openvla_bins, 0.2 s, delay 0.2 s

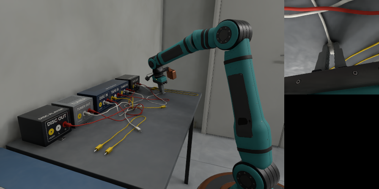R 141 -18 1358, 22 88 41, -50 -26 83, 12. Camera 1198, 1 -96 -29

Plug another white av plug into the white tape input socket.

140 110 130 139 132 110 0
